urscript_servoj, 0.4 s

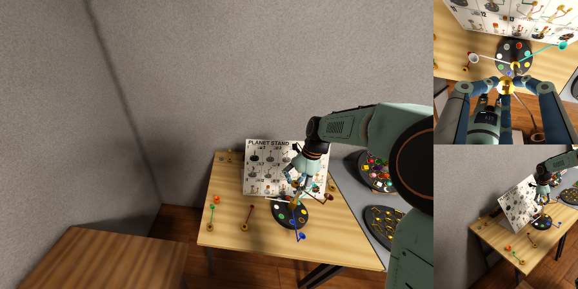R joints 6 21 94 2 59 101, 499 -44 229, 0 2 -100, -31 -95 -1, 27, tips 0 -22 146, 19 11 146, -18 10 146. Torso joints 288. Base. Camera 58 220 733, 79 10 -61, 12 -99 0
servoj([0.0960, 0.3637, 1.6327, 0.0319, 1.0274, 1.7705])
rq_move(207)
set_thumb([0.000, -0.022, 0.146])
set_index([0.019, 0.011, 0.146])
set_middle([-0.018, 0.010, 0.146])
set_torso([0.288])
set_base([0.000, 0.000, 0.0000])

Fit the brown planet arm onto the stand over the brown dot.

servoj([0.1531, 0.3778, 1.6260, 0.0361, 1.0176, 1.8264])
rq_move(233)
set_thumb([0.000, -0.015, 0.143])
set_index([0.009, 0.005, 0.141])
set_middle([-0.008, 0.005, 0.141])
